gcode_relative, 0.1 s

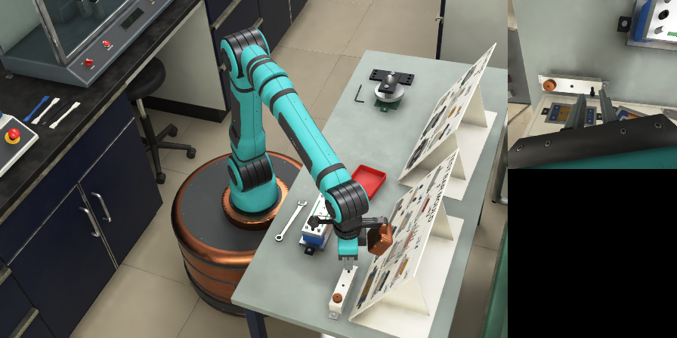R 685 -286 79, 0 0 -100, -57 82 0, 24. Camera 1250 -1071 1370, -53 49 -69, 75 64 -13

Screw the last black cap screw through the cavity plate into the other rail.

G91 G1 X0.4 Y0.0 Z-2.0
